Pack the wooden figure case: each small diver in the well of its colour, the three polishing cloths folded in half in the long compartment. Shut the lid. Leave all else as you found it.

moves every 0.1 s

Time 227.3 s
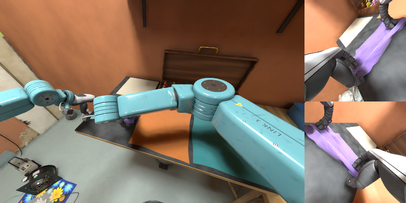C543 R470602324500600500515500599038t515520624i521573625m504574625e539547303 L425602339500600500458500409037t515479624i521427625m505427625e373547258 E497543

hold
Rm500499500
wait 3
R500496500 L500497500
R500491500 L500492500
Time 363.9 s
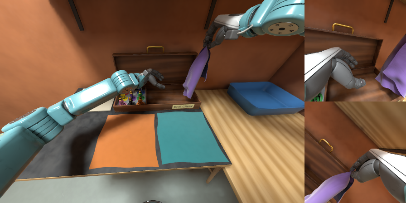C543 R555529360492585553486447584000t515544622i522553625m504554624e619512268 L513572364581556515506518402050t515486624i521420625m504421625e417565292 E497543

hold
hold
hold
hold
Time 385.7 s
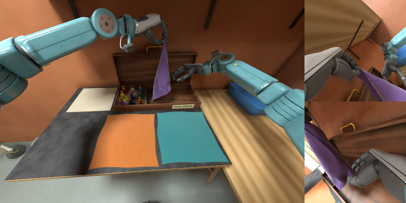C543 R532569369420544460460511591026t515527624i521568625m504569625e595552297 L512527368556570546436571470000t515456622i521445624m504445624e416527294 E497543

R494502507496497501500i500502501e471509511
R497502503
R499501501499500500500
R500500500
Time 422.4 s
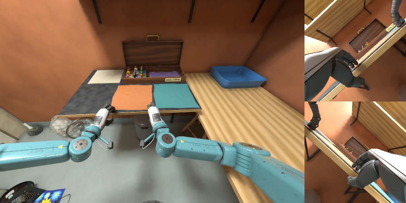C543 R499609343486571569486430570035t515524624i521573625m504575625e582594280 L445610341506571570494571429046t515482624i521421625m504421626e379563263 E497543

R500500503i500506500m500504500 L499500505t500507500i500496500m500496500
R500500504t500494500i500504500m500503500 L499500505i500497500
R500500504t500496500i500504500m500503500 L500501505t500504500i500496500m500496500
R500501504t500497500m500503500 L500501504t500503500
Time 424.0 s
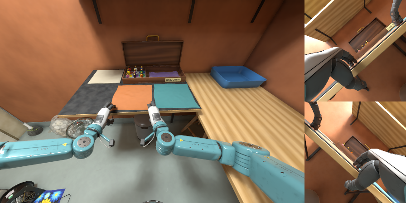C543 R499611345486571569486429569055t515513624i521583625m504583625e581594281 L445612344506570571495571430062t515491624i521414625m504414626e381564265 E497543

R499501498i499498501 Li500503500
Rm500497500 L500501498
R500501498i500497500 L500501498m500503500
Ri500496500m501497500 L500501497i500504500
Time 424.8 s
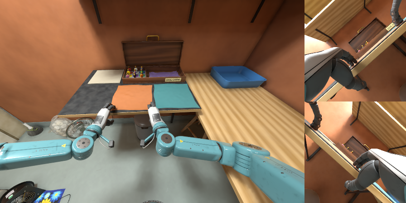C543 R499611344486571569486429569055t515513624i521582626m505582626e581594280 L445612343506570571495571430062t515491624i521414625m504414625e380564264 E497543

R500502498 L500502498m500504500
R500502498i500496499m500497499 L501502498
R500502498 L501502497i499504500
R500502498 Le500497502
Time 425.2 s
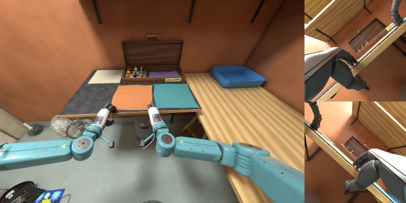C543 R499611344486571569486429569054t515513624i521581625m504582626e582594280 L445612342506570571495571430062t515491624i521415625m504414625e380565264 E497543

R500502497 Lm500505499
Ri500496500m499497499 L500501498i500504500
R500502498 L500502498
hold
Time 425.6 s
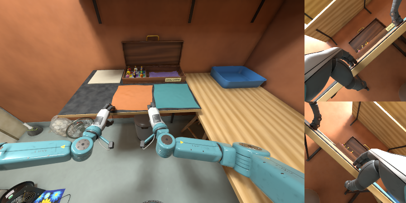C543 R499611343486571570486429569054t515513624i521581625m504581625e582595280 L445612342506570571495571430061t515491624i520415625m504415625e380564264 E497543

Li501504500
Lm499504500
hold
Rm501497500
R500501500 L500504499i501503500
R500500500 L500505499m500503500
Ri499496500
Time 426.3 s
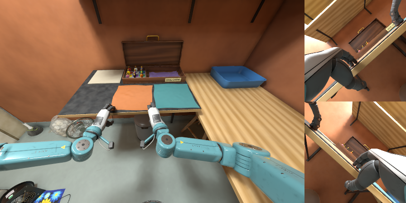C543 R499611343486571569486429569053t515513624i521580625m504580625e582595280 L445612342506570571495572430061t515491624i521415625m504415625e380564264 E497543

L500505498
hold
R500501499m500499500 L500504498
Ri500498500 L500504498
R500501499 Li500504501
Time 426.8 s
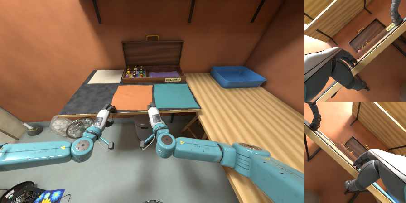C543 R499611343486571569486429569053t515513624i521580626m504580625e582595280 L445612341506570571495572430062t515491624i522414625m504414626e380564264 E497543

R500501499m500499500 L500504497
R500501499i500499500m499500500
R500501499 L501504497m500505499
Li500506500m500506499
Ri500499499
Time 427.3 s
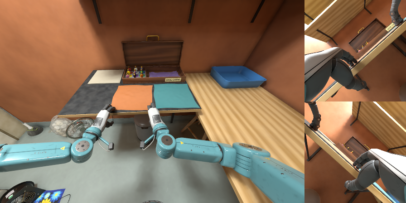C543 R499611342486571569486429569053t515513624i521581626m503581625e582595280 L445612341506570571495572430062t515491624i521413626m504414625e380564264 E497543

R500500499m501500500 L501504497i500507499
hold
R500500499 L500504496i499507499m501507499
hold
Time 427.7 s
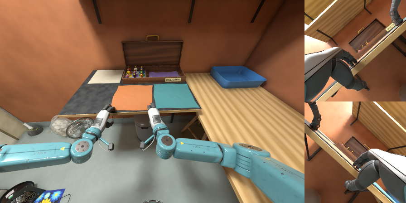C543 R499611342486571569486429570053t515513624i521580625m504581625e582595279 L445612340506570571495572430062t515491624i521414625m504414625e380564263 E497543

hold
Ri501500501 Li500507500
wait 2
R500498501t500498500i500502500m500502499 L500499500t500502500i499506500m500506499
R500497503i500503500 L500495502t500503500i499504500m500504499
R500497505m500502500 L500496504
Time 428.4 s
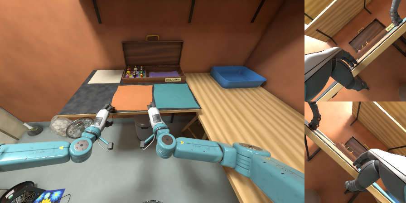C543 R499610342486571569486430570057t515511624i522583626m504583625e582595280 L445611340506571571495571430060t515493624i521418625m504418624e380564263 E497543

R500499505t500498500m500502501 L500499505t500501500m500499500
R499500505 L500500506t500502500i501495500m500494501
R499500506i499501500 L500500506t500501500
R500500506 L499501507t500503500i501493500m500494501
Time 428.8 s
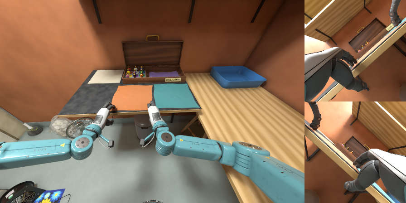C543 R499610344486571569486430570059t515510624i522583626m504584626e581594280 L445611342506571571494571430065t515494624i521415625m504414625e380563264 E497543

R500501505 L499501506t500502500
R500503505 L500503505i500497500
R500505504 L500505504m500499500
R500505502 L500506502
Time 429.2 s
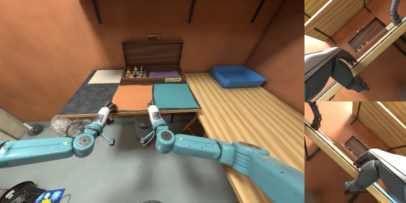C543 R499611347486571569486430570060t515510624i521584626m504585626e581594281 L445612345506570571494571430071t515496625i521411625m504410626e381564265 E497543

R500505500 L500505500
R500505500 L500505500
R500505501 L500505500m500501500
R500505500i501499500 L500505500
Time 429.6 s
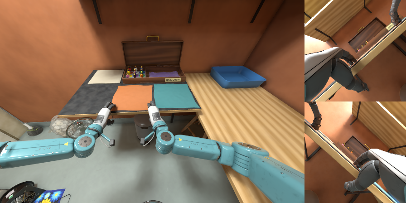C543 R499612347486570570486429569061t515510624i521585625m504586626e581595280 L445613345506570571495572430073t515496624i521409625m504408625e381565265 E497543

Re500499502 L500505499
R500504499i501498500m500498499 L500504499i500502501m500503500
R500504499 L500504498i500503501
R500504498i500496500m499496499 Lm500504500
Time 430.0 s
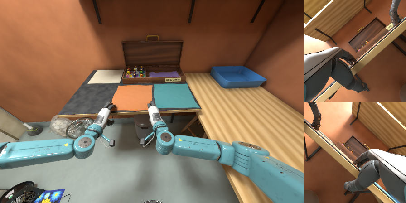C543 R499612346486570570486429569062t515510624i521587625m504587625e581594281 L445613344506570571495572430074t515496624i521408626m504407625e381565265 E497543

L500504497i500505500m500505500
R500503498m500495500 Lm500506500
R500503497i500494500 L500503497i500506500
Rm500494500 L500503496m500507500
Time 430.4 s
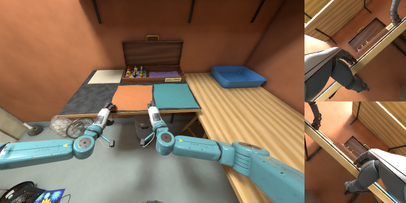C543 R499612346486570570486429569062t515510624i521587625m504587625e581594280 L445613344506570571495572430073t515496624i521408625m504408625e381565264 E497543

R500503497 L500504496i500506500m500507500
R500504496i501493500m500493500 L500504496i500506500m500507500
L500504496m500507500e500497501
R500504497i500493500 L500504496i500506501
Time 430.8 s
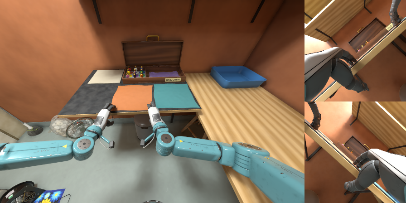C543 R499612345486570570486429569061t515510624i522586625m504586626e581595280 L445613343506570571495572430072t515496624i521409625m504409626e381565264 E497543

R500504497i500493500m500493499 L500504496i500507501m500507500
R500504496 L500504496m500507499
R500504496i499493500m501493499 L500504496
R500504496i499493500m501493499 L500505495i500507500
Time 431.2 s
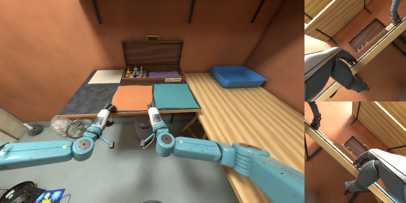C543 R499612344486570570486429569061t515510624i522585625m504585626e581595280 L445613342506570571495572430072t515496624i521409625m504410625e381564264 E497543

Rm501492499 L500505495
R500504496 L500505495i500508500
hold
R500505496 L500504495
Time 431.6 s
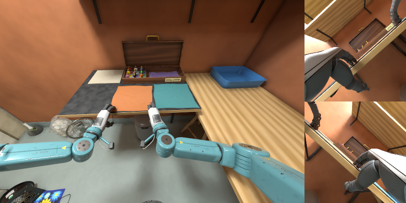C543 R499612344486570570486429569060t515510624i521584625m504585626e581595280 L445613342506570572495572431071t515496624i521410625m504410625e380565264 E497543

R500505496 Lm501507500
R500505496m500492498 L500505495
R500505496i500493499 L500505495
R500505496
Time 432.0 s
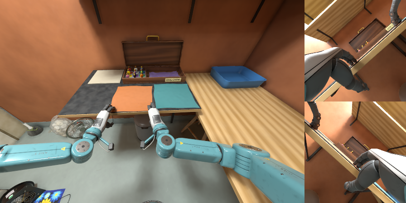C543 R499612343486570570486429569060t515510624i521584625m504585625e582595279 L445613340506570572495572431071t515496624i521410625m504410625e380565264 E497543

R500505496 L500505495i499508501
Lm500507499
hold
Ri500494500m500492499
L500505498
Li500509500
R500505497 L500505497
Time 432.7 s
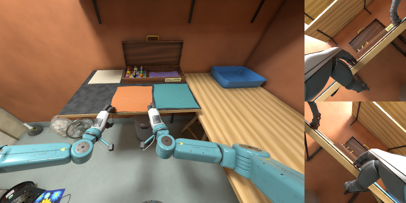C543 R499612343486570570486429569060t515510624i521584625m504585625e582595279 L445613340506570572495572431071t515496624i521410626m504411625e380565263 E497543

R500506496 L500506496
L500506495
R500506496i499494501 L500506495
Rm500491499 L500506495m500506500
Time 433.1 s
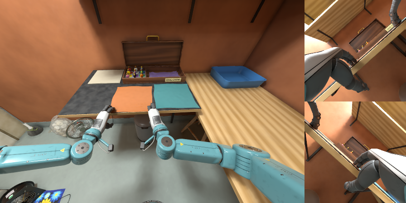C543 R499612342486570570486428568061t515510624i521585626m504585625e582596279 L445613339506569572495572431071t515496624i521410626m504411625e380565263 E497543

R500505496 Li500509500
Ri500493500 L500506495
R500506497
R500506496i500492499 L500506495m499506500
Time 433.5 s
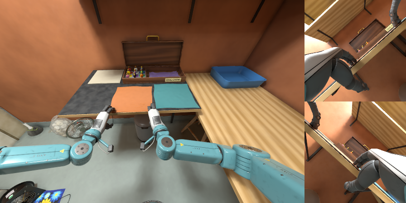C543 R499612342486570570486428568061t515510624i521585626m504585625e582596279 L445613339506569572495572431071t515496624i521410625m504410625e380565263 E497543

Rm500490499 L500506495i499510500
R500505496 L500506495
R500505496 L500506495
L500506495i500510500
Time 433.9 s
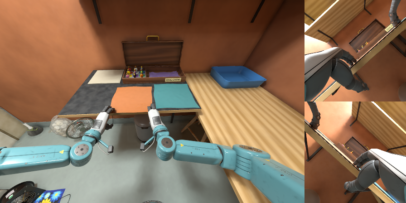C543 R499612341486570570486428568060t515510624i521584625m504585626e582596278 L445613338506569572495572431072t515496624i520410625m503410625e380565262 E497543

R500506496 L500506495m501507499
Rm501490498 L500506495
R501506496 L500506495i500511500
Ri501493500 L500506495
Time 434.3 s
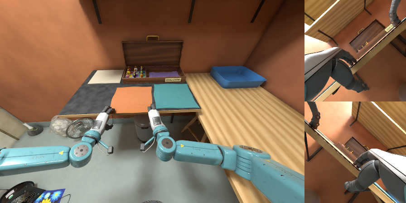C543 R499612341486570570486428568060t515510624i521584625m504585625e582596278 L445613337506569572495572431071t515496624i521410625m504410625e379565262 E497543

R500506496m501489498 L500506495i500511500
R500506496 L500506495
L500506495
R500506496m500489498 L500506495
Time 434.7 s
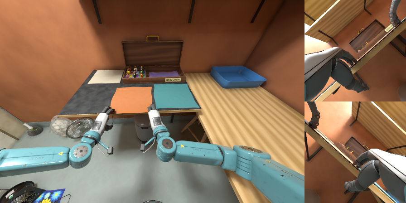C543 R499612340486570570486428568060t515510624i522584625m505585625e582596278 L445613337506569572495572431071t515496624i521410625m504410625e379565262 E497543

R500506495i499493499 L500506495
L500506495i500511500
R500506496 L500506495
R500506496i499493500m500489498 L500506495
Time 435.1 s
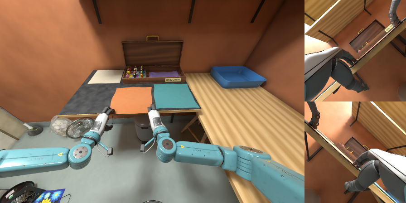C543 R499612340486570570486428568060t515510624i521584625m504585625e582596278 L445613336506569572495572431071t515496624i521410625m504410625e379565261 E497543

L500506495m501506500
R500506496 L500506495
R500506496m500489498 L500506495
R500506496 L500506495
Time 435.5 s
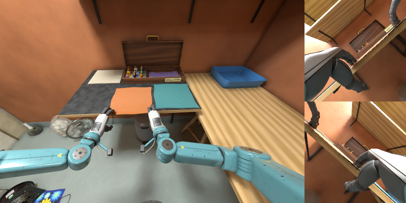C543 R499612339486570570486428568060t515510624i521584625m504584625e582596278 L445613335506569572495572431071t515496624i521410625m505410625e379565261 E497543

R500506496i500493500 L500506495m500506500
R500506496m500489498 L500506495
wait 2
Li500511501
Ri500494500
hold
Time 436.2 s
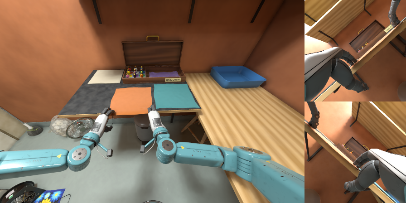C543 R499612339486570570486428568060t515510624i521584625m504584625e582597277 L445613335506569572495572431071t515496624i521410626m504410626e379566261 E497543

R500506497 L500506497
R500506496 Lm500506499
L500506496
R500506496t500501500i500496500m500494499 Lt500499500i500504500m500503500
R500504497 L500504497t500496500i500503500m500502500
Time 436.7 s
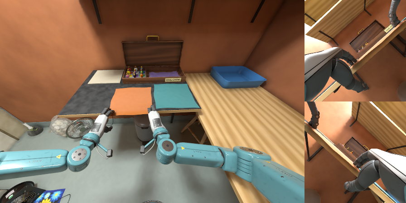C543 R499612338486570570486428568060t515510624i521585626m504585625e582597277 L445613334506569572495572431071t515496624i521409626m504410625e379566261 E497543

R500502499i500499500m500497500 L500502498t501493500i500504500m500503500
R500500500t500505500i500496500m500497500e501497504 L500500500
R500499501t500507500i500495500 L500499501t500495500i500506500m500505500
R500499502t500508500i500494500m500497500 L500498502t500495500i499507500m500506500
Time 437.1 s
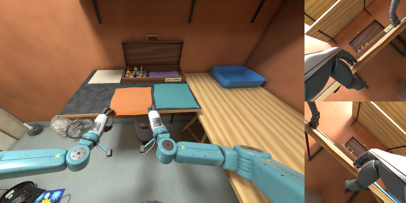C543 R499611338486571569486429569053t515515624i521583626m504583625e582596278 L445612334506570571495571430063t515489624i521411625m504412625e378565260 E497543

R500499502t500508500i500494500m500496500 L500498502t500494500i499508500m500506500
R500499502t500499500i500496500m500496500 L501499502t500499500i500503500m500504500
R500499502t500501500m500499500 L500499502t499500500i500501500m500501500
R500499502t500506499i500494499m500497500 L500499502t500495500i500505500m500503500
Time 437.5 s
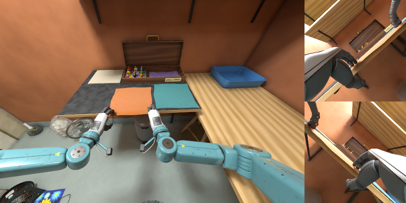C543 R499610339486571569486429569047t515518624i521579626m504580625e582595279 L445611335506571571494571430056t515487625i521415625m504415625e378564261 E497543

R500499502t500502500i500495500m500495500 L500498502t500497500m500505500
R499498502i500495500 L501498503i500505500
R499499502t500500501i500495500m500495500 L501498502t500497500i500505500m500505500
R500499502t500499500i500499500m501500500 L500498502i500505500m500505500
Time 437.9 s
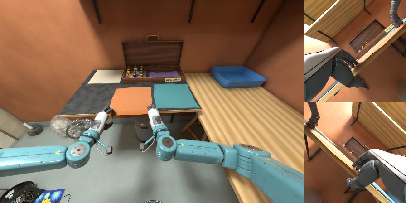C543 R499610340486571569486429569039t515520625i521574626m504575625e582595279 L445610336506571571494571430046t515482625i521421626m504421625e379564261 E497543

R500499502t500505499i500497499m500499499 L500498502t500497500i500505500m500505500
R500499502t500502500i500497500m500498500 L500498503t500496500i500505500m500505500
R499498502t500504500i500495500m500496500 L500498503t500496500i500505500m500505500e501496504
R499498502t500503500 L500498502t500496500i500506500m500505500
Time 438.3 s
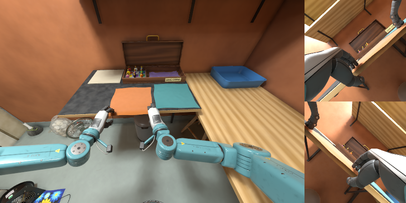C543 R499609341486571569486430570034t515523624i521572625m504573625e582595280 L445609337506571571494571430038t515479625i521426626m504426626e379563262 E497543

R500498502t500504500i500495500m500496500 L500498502t500496500i500506500m500505500
R500498502i500495500m500496500 L500498502t500496500i500506500m500506500
Rt500503500i500495500m500496500 L500498502t500496500i500506500m500506500
R499499502t500503500i500496500m500496500 L500498502t500495500i500506500m500506500
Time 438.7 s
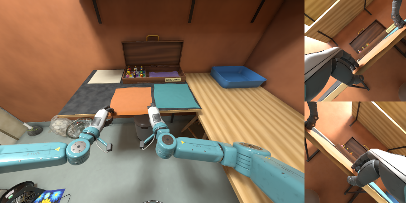C543 R499608341486571569486429570025t515527624i521566626m504568625e582594280 L445608338506571571494571430026t516474625i521432626m504432626e379562262 E497543

R499499502t500504500i500495500m500496500 L500498502t500498499i500503499m500502499
R499498502m500496500 L500498502t500493498i500506498m500504498
Rt500504500i500494500m500496500 L500498502t499496500i500506500m500506500
R500499502t500503500i500494500m500496500 L500498502i500504500m500504500
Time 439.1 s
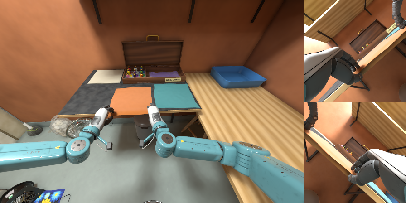C543 R498607342486571569486429569017t516531624i521562626m504564625e581594280 L445607339506571571494571430016t516469623i521438625m504436625e379562263 E497543

R500499502t500504500i500494499m500496500 L501498502i500503501m500504501
R500499502t499504500i500493499m500495500 L501499502t500497500i500505500m500505500
R499499502t499504500i500493499m500495500 L500499502t500495500
R499499502t500504500m500495500 L500498502i500506500m500506500
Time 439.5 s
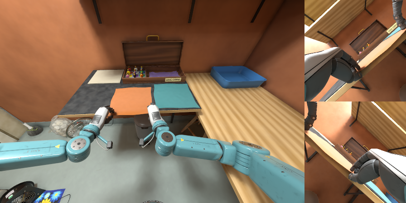C543 R498606343486571569486429569006t515536624i521556626m504558625e581594281 L446606339506571571494571430008t515465624i521443626m504442626e379562263 E497543

R500499501t500504500i500493499m500495500 L500499502t500495500i500506500m500506500
R500500501t500504500i500493499m500495500 Lt500495500i500507500m500506500
Rt500504500m500495500 Lt500495500i500507499m500506499
Rt500505500m500494500 Lt500495500i500507498m500507499
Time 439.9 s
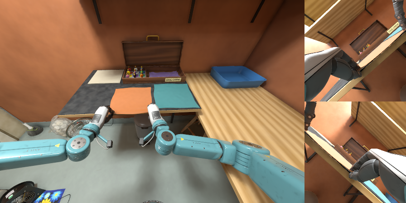C543 R498606344486571569486429569000t515539625i521553626m504554626e581593281 L446606340506570571495571430000t515462625i521447626m504446627e379561263 E497543

Rt500506500i500498499m500493499 Lt500493500i500504499m500506499
Rt500507499m500498499 Lt500492499m500503498
R500503500t500507499 Lt501491497i499508498m500506497
Rt500506497i499494498m500495497 Lt501485494i498512495m500509495
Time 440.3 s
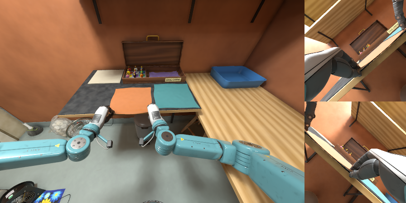C543 R498606343486571569486429569000t515542625i522554626m504555627e581593281 L446605340506570571494571430000t515460626i522448626m504446627e379561263 E497543

Rt501512495i499489496m500492496 Lt502480492i498516494m501511495
Rt502517493i498485495m501489496
Rm501490496
Lm500511495
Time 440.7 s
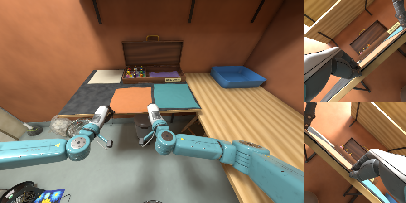C543 R498605343486570570486429569000t515541625i521552626m504553627e581593281 L446605340506570571494571430000t516460625i523449626m505446628e379561263 E497543

hold
hold
R500502500 L500502499
R500500500 L500500499
R500496499t502518493 L500497499
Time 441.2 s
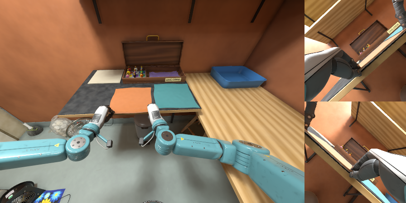C543 R498605343486571569486429569000t515541625i521551626m504552626e581593281 L446605340506570571494571430000t515460625i523450626m504447627e379561263 E497543

R501493499i499488495 L499493499
R501490500 L499490499
R500488500e500494505 L500489500
R500488501e500493506 L500488502
